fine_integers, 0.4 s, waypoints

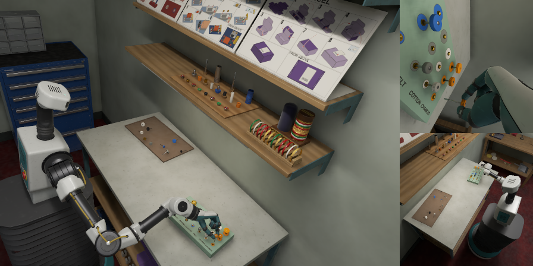R 522 -642 100, 10 -76 -64, 99 13 0, 3, tips 15 34 124, 16 60 125, 7 43 70, -9 41 62, -21 39 56. Base. Camera -132 -1156 1189, 55 61 -57, 79 -60 13
52199,-64241,9969,15648,17916,-7360,285,1532,3408,12412,1600,6036,12529,673,4350,6956,-945,4115,6228,-2115,3943,5619,0,0,0

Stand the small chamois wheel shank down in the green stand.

51880,-64000,9169,15649,17919,-7355,0,1586,3770,12327,1644,5680,12437,664,4334,7021,-955,4031,6350,-2096,3940,5608,-17,-4,-6
